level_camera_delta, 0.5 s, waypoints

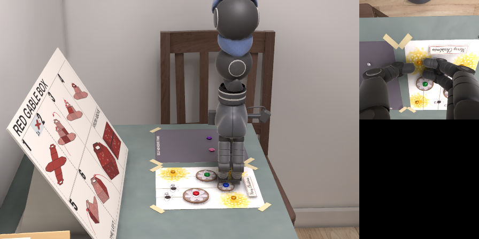R 118 621 1061, 1 100 0, -3 0 -100, 16, tips 0 -20 159, 15 18 160, -15 18 160. Base. Camera 1426, 0 42 91, 100 -1 0

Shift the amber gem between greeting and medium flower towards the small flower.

R506494487500500500501t500500500m500500500 B500500500
